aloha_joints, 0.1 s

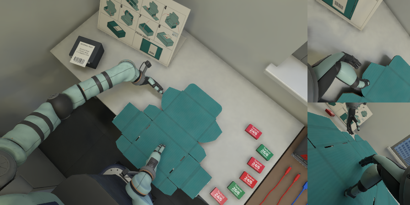R joints 13 15 -54 104 -5 -76 78, 385 -13 15, 25 4 -97, 95 17 26, 81, tips 12 -6 103, 18 89 104, 4 90 105. L joints 45 28 -31 49 94 -64 100, 608 166 55, 13 -93 -34, -38 -37 85, 44, tips 13 -11 105, 18 -68 105, 4 -68 105. Torso joints 310. Base. Camera 320 -52 1058, 22 19 -96, 68 -73 1
[0.785, 0.491, -0.534, 0.850, 1.637, -1.116, 1.739, 0.55, 0.013, -0.011, 0.105, 0.018, -0.068, 0.105, 0.004, -0.068, 0.105, 0.218, 0.265, -0.945, 1.817, -0.084, -1.319, 1.366, 1.00, 0.012, -0.006, 0.103, 0.018, 0.089, 0.104, 0.004, 0.090, 0.105, 0.310, 0.000, 0.000, 0.000]

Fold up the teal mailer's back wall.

[0.802, 0.443, -0.571, 0.871, 1.573, -1.081, 1.814, 0.55, 0.013, -0.011, 0.105, 0.018, -0.068, 0.105, 0.004, -0.068, 0.105, 0.226, 0.248, -0.926, 1.814, -0.017, -1.356, 1.335, 1.00, 0.014, -0.005, 0.103, 0.018, 0.089, 0.104, 0.004, 0.091, 0.104, 0.310, 0.000, 0.000, 0.000]
